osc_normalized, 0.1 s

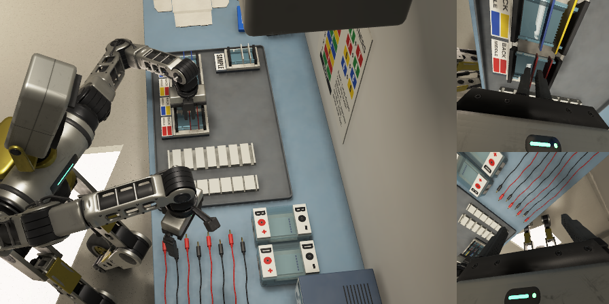R 489 -45 332, 0 0 -100, 0 -100 0, 110. L 240 440 67, 0 0 -100, 86 51 0, 12. Base. Camera 834 -560 1559, -23 51 -83, 91 42 0

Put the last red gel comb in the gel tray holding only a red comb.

[0.000, 0.000, 0.000, 0.000, 0.000, 0.000, -1.00, 0.000, 0.000, 0.113, 0.000, 0.000, 0.000, 0.79, 0.000, 0.000, 0.000]
